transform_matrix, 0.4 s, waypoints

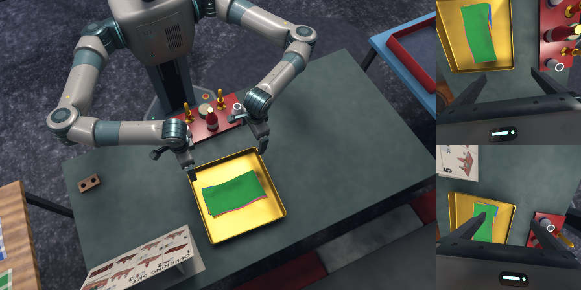R 636 -116 227, 0 0 -100, -100 0 0, 128. L 646 155 227, 0 0 -100, -100 -1 0, 128. Base. Camera 1054 -123 1274, -38 13 -92, 41 91 -4
right matrix: 0.000 -1.000 0.002 0.636 -1.000 0.000 0.001 -0.116 -0.001 -0.002 -1.000 0.227; gripper: 0.128
left matrix: 0.005 -1.000 0.001 0.646 -1.000 -0.005 0.004 0.155 -0.004 -0.001 -1.000 0.227; gripper: 0.128
base: 0.000 0.000 0.000

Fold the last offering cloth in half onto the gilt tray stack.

done
